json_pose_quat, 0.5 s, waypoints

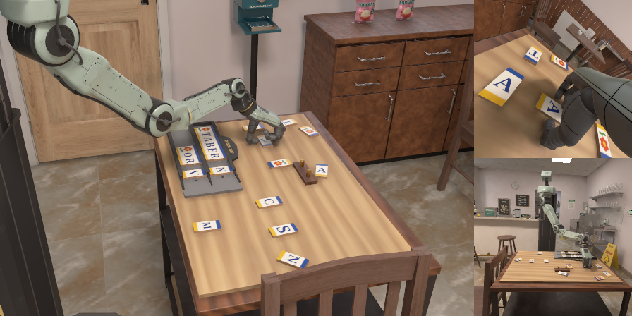R 604 514 14, 2 1 -100, 97 24 2, 31, tips 21 22 130, 21 91 132, 8 53 89, -14 48 80. Base. Camera 470 -1107 944, 2 85 -52, 100 -1 1
{"arm": {"position": [0.604, 0.514, 0.014], "rotation": [0.007, 0.616, 0.788, 0.009], "gripper": 0.031, "thumb": [0.021, 0.022, 0.130], "index": [0.021, 0.091, 0.132], "middle": [0.008, 0.053, 0.089], "ring": [-0.014, 0.048, 0.080]}, "base": [0.000, 0.000, 0.000]}

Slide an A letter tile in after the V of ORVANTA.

{"arm": {"position": [0.603, 0.513, 0.006], "rotation": [0.007, 0.616, 0.788, 0.006], "gripper": 0.024, "thumb": [0.023, 0.027, 0.128], "index": [0.022, 0.086, 0.130], "middle": [0.008, 0.052, 0.089], "ring": [-0.014, 0.049, 0.079]}}
